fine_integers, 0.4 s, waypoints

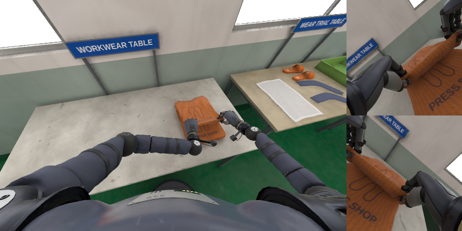R 553 -312 140, 48 24 -85, 75 39 53, 4, tips 14 32 125, 22 51 126, 4 50 127, -13 48 122, -28 49 109. L 505 -122 140, 53 -2 -85, -85 2 -53, 3, tips 18 -33 125, 20 -53 126, 4 -50 126, -13 -47 122, -28 -49 110. Base. Head 0 55. Camera 123 0 793, 57 0 -82, 0 -100 0
55274,-31231,14046,14407,23624,6843,426,1406,3154,12487,2189,5128,12594,352,5032,12709,-1283,4778,12187,-2771,4908,10895,50487,-12181,14019,-18821,19349,-5574,347,1832,-3309,12467,2027,-5340,12648,384,-4973,12611,-1272,-4678,12186,-2791,-4891,10961,0,0,0,10,9608

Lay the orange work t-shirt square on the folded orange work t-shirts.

51815,-32128,11780,14511,23796,6523,0,1716,5317,11788,2035,3922,12098,500,4153,12206,-1247,4725,12205,-2763,4905,10896,47037,-12969,11701,-18976,19507,-5345,0,1734,-5311,11761,1999,-4003,12113,445,-4352,12250,-1265,-4648,12172,-2782,-4888,10961,-1,0,0,-8,9605
